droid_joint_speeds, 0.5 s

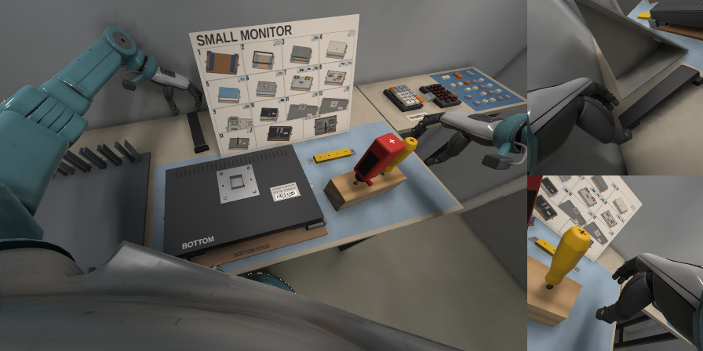R joints 59 64 -45 110 66 -55 14, 562 -287 126, 16 8 -98, 89 42 18, 66, tips 15 6 125, 21 87 125, 4 87 126. L joints 75 48 -51 45 98 -75 -66, 611 422 58, -1 -1 -100, -60 80 0, 54, tips 15 -13 125, 21 -82 126, 4 -82 125. Torso joints 246. Base. Head 16 58. Camera 160 18 477, 51 14 -85, 27 -96 0

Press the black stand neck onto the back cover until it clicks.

[0.00, 0.00, 0.00, 0.00, 0.00, 0.00, 0.00, 0.31, 0.000, 0.000, 0.000, 0.000, 0.000, 0.000, 0.000, 0.000, 0.000, -0.04, -0.04, 0.00, -0.01, -0.02, 0.05, -0.01, 0.44, 0.000, 0.000, 0.000, 0.000, 0.000, 0.000, 0.000, 0.000, 0.000, 0.000, 0.000, 0.000, 0.000, 0.00, 0.00]
